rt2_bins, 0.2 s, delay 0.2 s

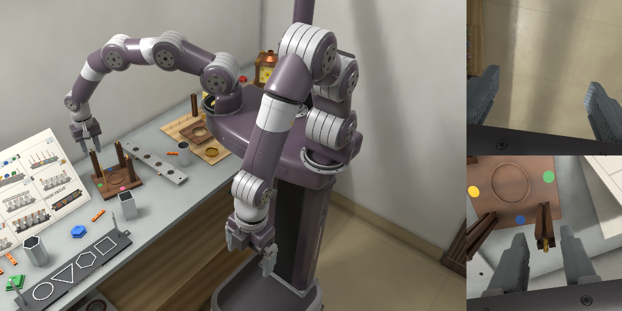R 323 -622 149, 1 0 -100, 97 -24 0, 36. L 388 208 332, 0 0 -100, 0 100 0, 94. Base. Camera 817 555 1108, -56 -52 -65, -67 74 -1

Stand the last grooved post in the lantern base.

0 93 127 136 128 128 131 157 128 128 128 128 128 128 0 128 128 128
